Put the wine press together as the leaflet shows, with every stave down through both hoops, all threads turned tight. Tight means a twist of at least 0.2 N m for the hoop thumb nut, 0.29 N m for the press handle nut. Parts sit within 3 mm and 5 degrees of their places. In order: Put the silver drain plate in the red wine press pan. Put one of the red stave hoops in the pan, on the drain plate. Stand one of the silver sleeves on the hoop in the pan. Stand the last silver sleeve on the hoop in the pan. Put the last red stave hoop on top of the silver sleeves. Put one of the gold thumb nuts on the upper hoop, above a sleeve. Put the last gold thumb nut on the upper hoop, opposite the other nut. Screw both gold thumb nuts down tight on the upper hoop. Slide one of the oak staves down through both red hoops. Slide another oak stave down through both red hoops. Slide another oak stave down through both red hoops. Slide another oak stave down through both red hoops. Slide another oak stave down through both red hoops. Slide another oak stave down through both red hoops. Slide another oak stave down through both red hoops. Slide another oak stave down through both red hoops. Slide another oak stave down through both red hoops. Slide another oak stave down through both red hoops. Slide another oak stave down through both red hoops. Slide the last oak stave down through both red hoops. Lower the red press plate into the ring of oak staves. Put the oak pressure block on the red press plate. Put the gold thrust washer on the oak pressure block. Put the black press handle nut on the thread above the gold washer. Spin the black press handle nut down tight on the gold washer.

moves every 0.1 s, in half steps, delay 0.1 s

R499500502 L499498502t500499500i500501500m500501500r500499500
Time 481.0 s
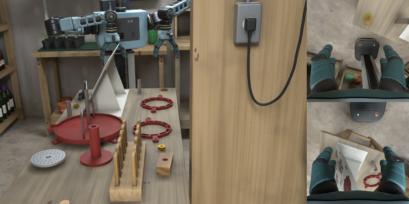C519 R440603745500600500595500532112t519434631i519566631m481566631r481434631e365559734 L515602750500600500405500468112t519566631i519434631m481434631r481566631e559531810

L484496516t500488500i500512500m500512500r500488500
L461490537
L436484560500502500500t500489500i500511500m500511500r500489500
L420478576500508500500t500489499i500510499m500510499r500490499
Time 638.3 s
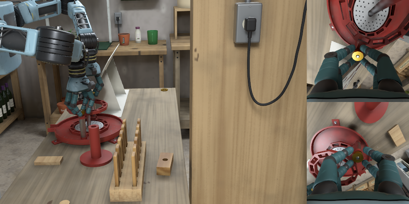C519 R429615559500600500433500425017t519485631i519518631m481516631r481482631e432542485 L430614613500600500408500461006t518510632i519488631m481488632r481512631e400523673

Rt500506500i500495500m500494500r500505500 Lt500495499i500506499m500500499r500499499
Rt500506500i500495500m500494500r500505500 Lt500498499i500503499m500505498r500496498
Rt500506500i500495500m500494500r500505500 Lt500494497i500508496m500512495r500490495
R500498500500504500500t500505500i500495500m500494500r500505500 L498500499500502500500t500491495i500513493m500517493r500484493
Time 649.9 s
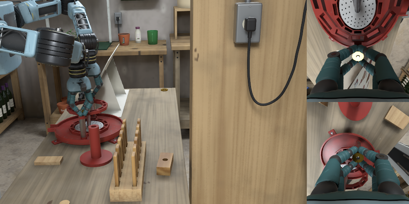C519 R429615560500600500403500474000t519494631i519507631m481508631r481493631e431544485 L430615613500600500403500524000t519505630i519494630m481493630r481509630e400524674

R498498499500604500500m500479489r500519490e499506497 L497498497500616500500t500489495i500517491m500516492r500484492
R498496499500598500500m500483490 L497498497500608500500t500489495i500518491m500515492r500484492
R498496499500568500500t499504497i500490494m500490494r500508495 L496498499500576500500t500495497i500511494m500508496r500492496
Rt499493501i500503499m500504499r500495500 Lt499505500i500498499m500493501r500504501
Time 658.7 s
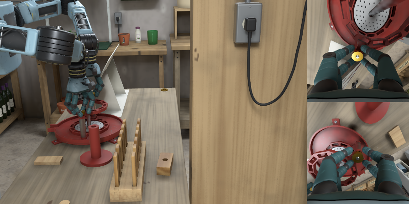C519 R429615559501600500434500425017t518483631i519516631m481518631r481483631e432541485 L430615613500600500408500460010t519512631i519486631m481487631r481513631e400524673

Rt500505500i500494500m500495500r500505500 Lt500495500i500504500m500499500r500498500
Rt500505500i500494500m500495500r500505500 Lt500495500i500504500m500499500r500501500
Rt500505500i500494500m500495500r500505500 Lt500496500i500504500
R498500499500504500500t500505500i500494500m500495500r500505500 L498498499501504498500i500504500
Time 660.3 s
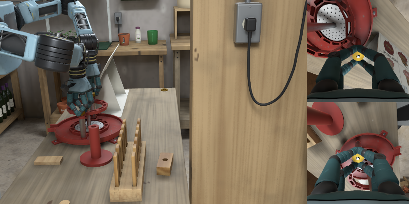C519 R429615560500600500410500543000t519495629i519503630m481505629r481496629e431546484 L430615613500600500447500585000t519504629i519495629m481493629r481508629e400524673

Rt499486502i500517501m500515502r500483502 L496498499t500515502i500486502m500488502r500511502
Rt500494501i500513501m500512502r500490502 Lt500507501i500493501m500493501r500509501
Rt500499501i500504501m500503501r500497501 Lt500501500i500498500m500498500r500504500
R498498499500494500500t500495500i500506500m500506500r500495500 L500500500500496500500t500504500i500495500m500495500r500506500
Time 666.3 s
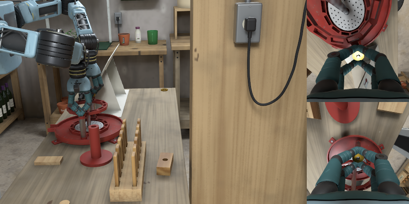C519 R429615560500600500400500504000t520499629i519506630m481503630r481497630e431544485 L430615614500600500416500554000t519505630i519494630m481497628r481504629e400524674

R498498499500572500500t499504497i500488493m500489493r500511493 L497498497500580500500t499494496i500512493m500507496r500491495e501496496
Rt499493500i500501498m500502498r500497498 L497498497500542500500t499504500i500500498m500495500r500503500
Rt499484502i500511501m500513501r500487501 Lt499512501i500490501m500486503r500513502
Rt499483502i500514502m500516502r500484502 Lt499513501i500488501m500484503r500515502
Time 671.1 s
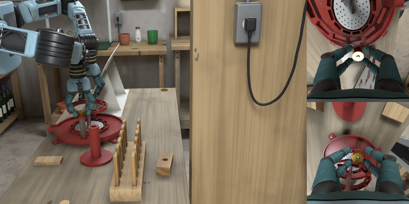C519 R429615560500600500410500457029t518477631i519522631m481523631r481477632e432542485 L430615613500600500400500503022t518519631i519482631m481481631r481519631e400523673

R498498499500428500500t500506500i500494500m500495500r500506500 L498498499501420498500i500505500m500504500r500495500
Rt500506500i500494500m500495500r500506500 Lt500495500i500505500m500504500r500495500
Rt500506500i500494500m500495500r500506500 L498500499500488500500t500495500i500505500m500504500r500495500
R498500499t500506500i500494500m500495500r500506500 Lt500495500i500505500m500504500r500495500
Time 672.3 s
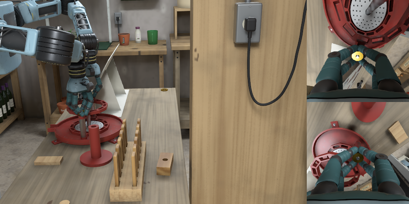C519 R429615560500600500417500444000t519494632i519508632m481509632r481490632e432542485 L430615613500600500401500486000t518506630i519494630m481491630r481508630e400524674

R498498499500604500500t500514493i500477489m500481489r500522489 L499498497500616500500t500491496i500515492m500513494r500485493
R496498499500604500500t500515492i500477487m500479488r500521488 L497498497500616500500t500492496i500514492m500514493r500483491e500496500
R496498499500604500500i500478488r500519489 L497496497500616500500t500491496i500515491m500516492r500482490
R496498499502600501500i500479488m500481489 L497496497500612500500m500515492
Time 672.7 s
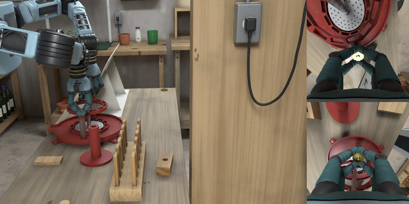C519 R429615560500600500400500504000t519495631i519506631m481507630r481496630e431545485 L430615613500600500416500554000t519503629i519497629m481493629r481506630e400523673

R498498499502572501500t499507496i500487492m500487493r500512493 L497496497500580500500t499496497i500510494m500510495r500488493
Rt499495500i500501498m500502499r500497499 L497496497500542500500t499506501i500497500m500498500r500501499
Rt499485501i500512500m500513502r500486501 Lt499514502i500487502m500490502r500511501
R498496499t499484502i500515501m500515503r500484502 Lt499515503i500484502m500488502r500512501
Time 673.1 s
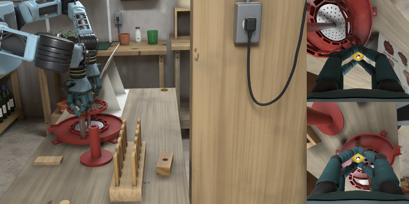C519 R429616560500600500410500543000t519496629i519504630m481505628r481496629e431546484 L430615613500600500448500585000t519505629i519496629m481493629r481508630e400524673

Rt499484502i500516502m500516503r500483503 Lt500514502i500483502m500487502r500512501
Rt500493501i500513501m500512502 Lt500506501i500491501m500493501r500509501
Rt500499500i500504500m500504500r500497500 Lt500501500i500497500m500498500r500503500
R498500499498496499500t500496500i500505500m500505500r500495500 L499500502500496500500t500504500i500495500m500495500r500505500
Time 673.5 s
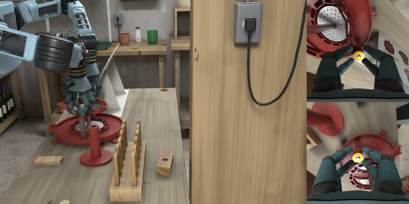C519 R429615559500600500410500543025t518480631i519521631m481521631r481480632e431546484 L430615613500600500448500585024t519520631i519480631m481481631r481520631e400524673

R498500499498468499500t500491500i500508500m500508500r500491500e504490506 L500500500500464500500m500495500
R498500499501434498500m500508500r500491500 L498500499500426500500
R498498499500408500500 L498500499500396500500e504498495
R498498499500398500500t500505500i500495500m500494500r500506500 L497500501500386500500t500495500i500505500m500505500r500495500
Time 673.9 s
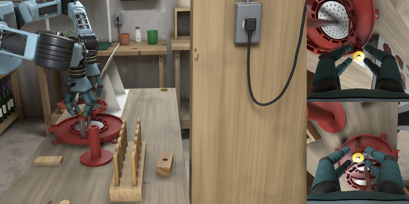C519 R429615559500600500402500519039t519472631i519528631m481527631r481473631e431544485 L430615613500600500427500568031t519524631i519476631m481477631r481523631e400524673

R498498499500396500500t500505500i500495500m500494500r500506500 L497498501500386500500i500505500m500505500r500495500
R498500499500396500500t500505500i500495500 L498498499500386500500t500495500r500495500e500500500
R498500499500398500500t500506500i500495500m500494500r500506500 L498498499500386500500t500495500i500505500m500505500r500495500
R498498499500402500500i500495500m500494500r500506500 L498498499500388500500t500495500i500505500m500505500r500495500
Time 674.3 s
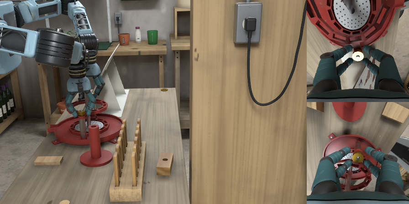C519 R429615559500600500410500456031t519477631i519524631m481522631r481478631e432542485 L430615613500600500400500504022t518519631i519481631m481481631r481519631e400524673

R498498499500430500500t500506500i500495500r500506500 L498500499501420498500t500495500i500505500m500505500r500495500
R497498501501462498500t500506500i500495500m500494500r500506500 L498500499501458498500t500495500i500505500m500505500r500495500
R497500501t500506500i500495500m500494500r500506500 Lt500495500i500505500m500505500r500495500
Rt500506500i500495500m500494500r500506500 Lt500495500i500505500m500505500r500495500
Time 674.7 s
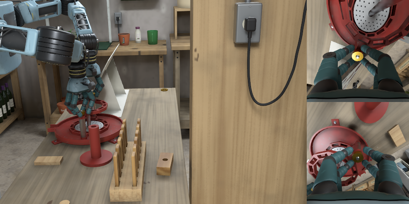C519 R429615560500600500434500425018t519484631i519518631m481516631r481484631e432542485 L430615613500600500408500460010t518513631i519486631m481486631r481514631e400524673

Rt500506500i500495500m500494500r500506500 Lt500495500i500505500m500501500r500495500
Rt500506500i500495500m500494500r500506500 Lt500495500i500505500m500499500r500500499
Rt500506500i500495500m500494500r500506500 Lt500495500i500505500r500501500
R498498499500504500500t500506500i500495500m500494500r500506500 L498498499500506500500i500505500
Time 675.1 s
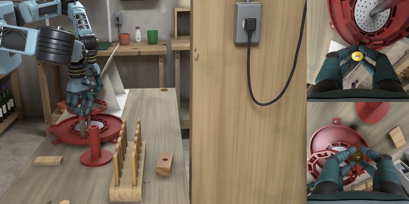C519 R429615560501600500434501425005t519491632i519512631m481510632r481491632e432542485 L430615613500600500408500460000t518507631i519491631m481487632r481512631e400524674

R498498499500532500500t500500499i500495500m500499499e502496501 L498498499500536500500t500497498i500505498m500507498r500492498e501492498
R499500497500568500500t500499499i500495500m500500499 L498500499500574500500t500494496i500509495m500512495r500488495
R499500497500592500500t500501499m500497499r500503499 L498500499500602500500i500510494m500513495r500487495
R499500497500602500500t500509497i500494497m500488495r500509496 L498498499500612500500t500493496i500511494m500512495r500487494
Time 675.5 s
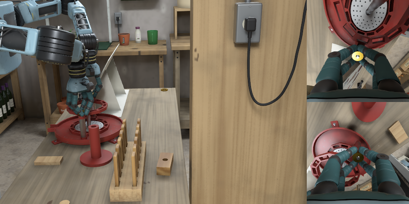C519 R429615560501600500417501444001t519491631i519508631m481510632r481494632e432542485 L430615613500600500401500487000t519505631i519493631m481490630r481509631e400524673

R498500499500604500500t500514495i500486492m500480491r500517491 L499498497500614500500t500492496i500513493m500513494r500486494e500496500
R498500499500604500500t500517492i500481488m500476487r500522487 L499498497500616500500t500491495i500515492m500514493r500485492
R498498499500604500500e499508497 L499498497500616500500t500489495i500517491m500515492r500483491
R498498499502600501500t499510495i500484491r500518489 L497498497500612500500m500514492r500483491
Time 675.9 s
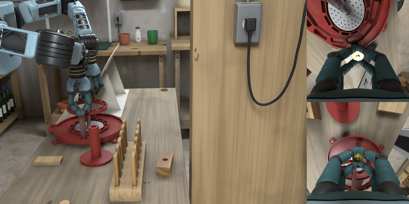C519 R429616560500600500400500504000t520499629i519505630m481503630r481498630e431545485 L430615613500600500416500554000t519505630i519493630m481495629r481506629e400524673

R496496499500572500500t499504497i500488494m500488493r500512493 L495496496500580500500t499494496i500512493m500507496r500491495
R496496499500538500500t499493501i500501499m500502499r500498498 Lt499504499i500500498m500495501r500503500
Rt499485502i500511501m500513501r500487501 Lt499512501i500490500m500486503r500513502
Rt499483502i500514502m500516502r500484501 Lt499513501i500489501m500484503r500514502
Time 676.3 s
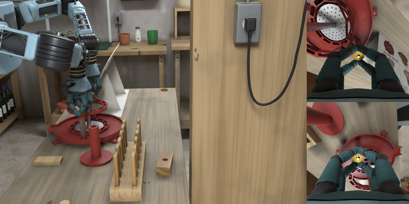C519 R429616560500600500410500543000t520496629i519506629m481504630r481496630e431545485 L430615613500600500447500585000t519506629i519493630m481496628r481505629e400524674

Rt499485502i500514502m500516502r500483502 L496498499502500501500t499513502i500489502m500484503r500515503
R498500499t499493501i500510501m500512501 Li500494501m500492502r500512502
Rt500499500i500503500m500503500r500497500 Lt500502501m500498501r500505501
R500500500500496500500t500497500i500504500m500504500r500496500 L499500502500496500500t500504500i500494500m500495500r500505500
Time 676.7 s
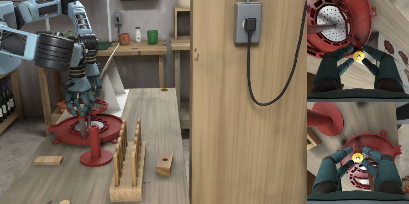C519 R429615559500600500410500543024t518480632i519520631m481521631r481480631e431545485 L430615613500600500448500585022t518520631i519482631m481480631r481521631e400524673

R498500499500468500500t500491500i500509500m500508500r500491500 L498500499500464500500i500494500
R498500499500432500500t500491500 L498498499501426498500e501496498
R496500499500406500500 L496498499501398498500
R498498499501398498500t500506500i500494500m500494500r500506500 L498498499500388500500t500495500i500505500m500505500r500495500
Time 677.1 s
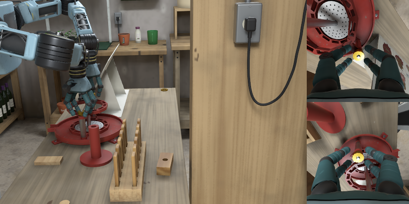C519 R429615559500600500402500519039t519472632i519527631m481527631r481473632e431545485 L430615613500600501427500568031t518523631i519477631m481476631r481524631e400524673

R498498499501398498500t500506500i500494500m500494500r500506500e503482503 L498500499498384499500i500505500m500505500e500500500
R498498499500396500500t500506500 L497500501498384499500t500495500i500505500
R498498499500396500500t500506500i500494500m500494500r500506500 L497500501500384500500t500495500i500505500m500505500r500494500
R497498501500400500500t500506500i500494500m500494500r500506500 L497498501500390500500t500495500i500505500m500505500r500495500e500500500
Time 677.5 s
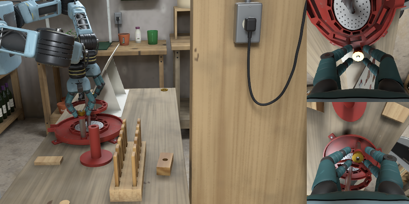C519 R429615559500600500410500457028t519478632i519523631m481522631r481477632e432542485 L430615613500600500400500503021t518518631i519481631m481481631r481519631e400524673

R497500501500430500500t500506500i500494500m500494500r500506500 L498498499500420500500t500495500i500505500m500505500r500495500
R498500499500464500500t500506500i500494500m500494500r500506500 Lt500495500i500505500m500505500r500494500
Rt500506500i500494500m500494500r500506500 L498500499t500495500i500505500m500505500r500495500
Rt500506500i500494500m500494500r500506500 Lt500495500i500505500m500505500r500494500
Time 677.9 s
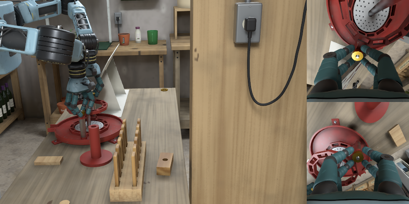C519 R429615559500600500433500425014t518485632i519516631m481516631r481484632e432541486 L430615613500600500408500460010t518512631i519487631m481486631r481513631e400524673

Rt500506500i500494500m500494500r500506500 Lt500495500i500505500m500502500r500494500
Rt500506500i500494500m500494500r500506500 Lt500495500i500505500m500499500r500499500
Rt500506500i500494500m500494500r500506500 Lt500495500i500505500
R498498499500504500500t500501499i500494499m500496499r500506499 L498498499500504500500t500498499i500503499m500505499r500495498
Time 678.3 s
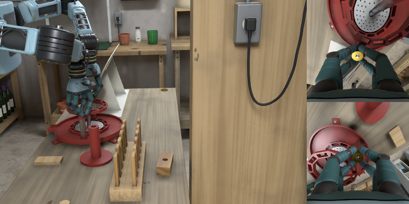C519 R429615559500600500433500425002t519492632i519509632m481510632r481490632e432541485 L430615613500600500408500460000t518507631i519492631m481487631r481510632e400524673

R498498499500532500500t500506497i500493497m500492496r500508496 L498500499500536500500t500494497i500509496m500512496r500487495
R498500499500566500500t500511494i500486493m500485492r500515492 L498500499501574498500t500491495i500514492m500517493r500482492
R498500499500592500500i500486492m500485492r500515492 L498498499501602498500t500491495i500515492m500516492r500483492e501498498
R498498499500602500500t500512494i500484491m500483491r500516491 L499498497500612500500t500490494i500516491m500516492r500483491
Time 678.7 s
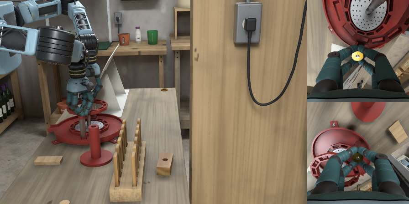C519 R429615560500600500417500444000t519494631i519506631m481507631r481494630e432542485 L430615613500600500401500487000t519505631i519494631m481492630r481507631e400524674

R498498499500604500500t500512494i500483491m500482491r500517491e499508497 L499498497500616500500t500489494i500517490m500517491r500482490
R498496499500604500500t499512494i500483490m500480489r500519489 L499498497500616500500i500518490m500517491r500481490
R498496499500604500500m500484491r500516491 L497496497500616500500t500488494i500518490r500481489e501496498
R498496499500600500500i500483490 L497496497500610500500r500482490
